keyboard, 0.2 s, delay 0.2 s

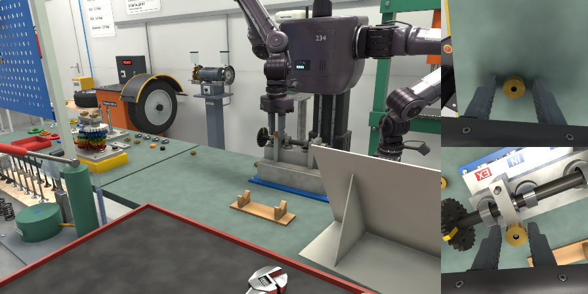R 172 315 1048, 0 100 0, 58 0 -81, 30. L 501 485 936, 0 100 0, -61 0 -79, 42. Base. Camera 1360, -2 32 95, 100 5 0

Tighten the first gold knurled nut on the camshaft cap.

R> r1 e2 x30
